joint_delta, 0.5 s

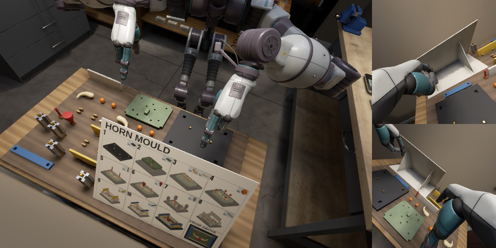R joints 118 68 -52 131 -105 97 -123, 613 -270 1041, 0 0 -100, 100 0 0, 86, tips 21 -14 152, 22 129 153, 9 55 93. L joints 124 39 -68 109 60 -87 56, 792 59 1016, 7 -3 -100, -98 17 -7, 0, tips 44 -96 117, 40 -136 149, 8 -50 80. Torso joints 270. Base. Camera 1135 -41 1494, -57 1 -82, -16 98 13

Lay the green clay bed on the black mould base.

R501500501500501501500501t500500500i500500500m500500500 L408517450542396573543500t500500500i500500500m500500500 T499 B500500500
